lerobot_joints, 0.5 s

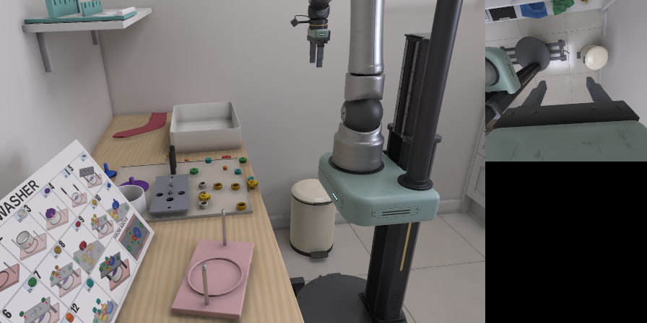R joints 94 3 7 106 0 71 -87, 59 -410 1109, 0 0 -100, 0 -100 0, 80. Torso joints 484. Base. Camera 489 995 1372, -9 -90 -42, -99 11 -3
{"j1.pos": 94.3, "j2.pos": 2.9, "j3.pos": 7.3, "j4.pos": 105.8, "j5.pos": -0.4, "j6.pos": 71.2, "j7.pos": -86.8, "grip.pos": 73, "t1.pos": 484.1, "forward.pos": 0.0, "left.pos": 0.0, "turn_left.pos": 0.0}

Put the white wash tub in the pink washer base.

{"j1.pos": 84.9, "j2.pos": -2.8, "j3.pos": 13.5, "j4.pos": 115.6, "j5.pos": 0.6, "j6.pos": 66.9, "j7.pos": -71.6, "grip.pos": 25, "t1.pos": 484.1, "forward.pos": 0.0, "left.pos": 0.0, "turn_left.pos": 0.0}
